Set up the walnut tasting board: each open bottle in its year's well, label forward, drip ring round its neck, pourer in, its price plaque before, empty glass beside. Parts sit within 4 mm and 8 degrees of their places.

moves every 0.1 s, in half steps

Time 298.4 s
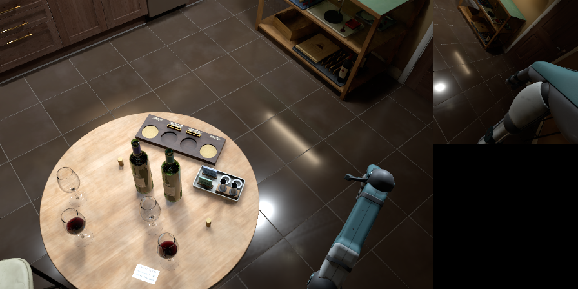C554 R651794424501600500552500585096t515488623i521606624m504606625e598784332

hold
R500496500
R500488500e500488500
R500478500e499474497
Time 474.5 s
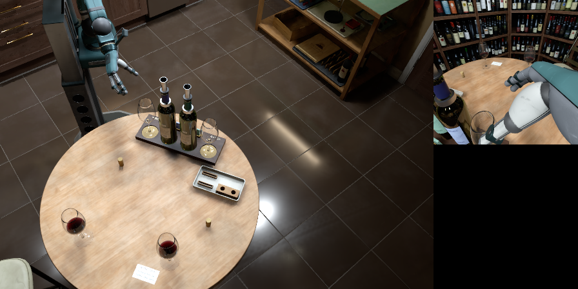C554 R430777528563575481471500404094t515492624i521601626m504601626e368720645

R498478499
R500494500
hold
hold
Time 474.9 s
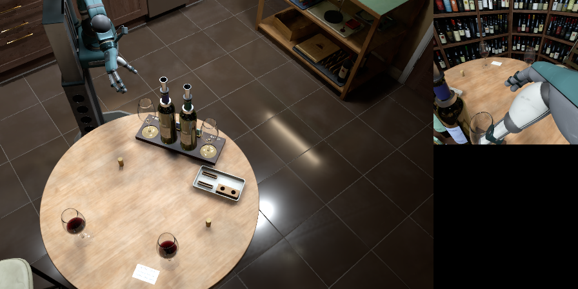C554 R430775528562577482471500404094t515492624i521601626m504601626e368720646

hold
hold
hold
hold
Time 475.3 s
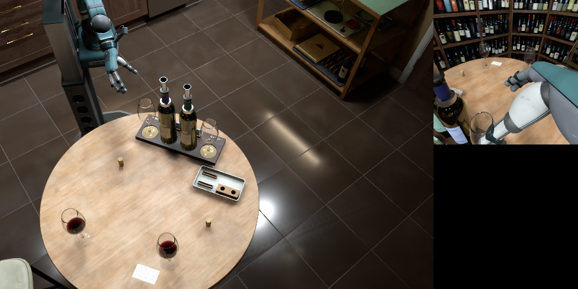C554 R430775528562576482471500404094t515492624i521601626m504601626e368720646

done
